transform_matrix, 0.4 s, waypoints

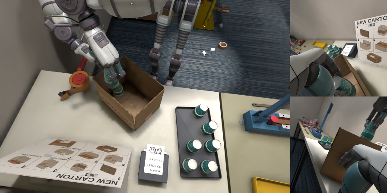R 601 -250 79, 3 45 -89, 43 80 42, 110, tips 22 -7 153, 30 123 155, 6 124 154. L 738 -128 291, -2 -3 -100, -43 -90 4, 38, tips 22 -29 153, 30 -87 155, 6 -86 154. Base. Camera 1032 104 784, -44 -12 -89, -33 95 3
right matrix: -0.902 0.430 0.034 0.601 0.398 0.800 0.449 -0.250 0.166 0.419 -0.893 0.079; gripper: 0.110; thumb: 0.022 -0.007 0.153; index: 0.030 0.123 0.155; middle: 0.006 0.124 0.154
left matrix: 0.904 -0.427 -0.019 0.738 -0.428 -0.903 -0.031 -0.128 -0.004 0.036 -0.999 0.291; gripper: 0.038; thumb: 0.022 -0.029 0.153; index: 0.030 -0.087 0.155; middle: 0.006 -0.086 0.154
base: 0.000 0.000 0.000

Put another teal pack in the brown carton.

right matrix: -0.902 0.430 0.032 0.602 0.397 0.800 0.449 -0.250 0.168 0.418 -0.893 0.078; gripper: 0.111; thumb: 0.022 -0.008 0.153; index: 0.030 0.124 0.154; middle: 0.006 0.124 0.155
left matrix: 0.900 -0.435 -0.016 0.746 -0.435 -0.900 -0.034 -0.136 0.000 0.038 -0.999 0.141; gripper: 0.023; thumb: 0.022 -0.036 0.152; index: 0.030 -0.082 0.153; middle: 0.006 -0.084 0.153
